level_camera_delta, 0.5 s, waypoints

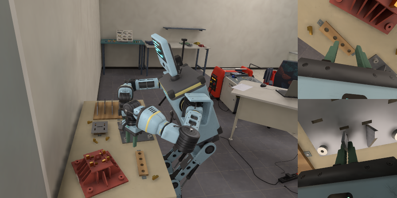R -138 778 1317, 0 100 0, 25 0 -97, 6. L -61 672 945, 0 100 0, -70 0 72, 44. Base. Camera 1677, 2 40 92, 100 -5 0

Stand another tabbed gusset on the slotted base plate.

R500514500500500500494 L500500500 B500500500
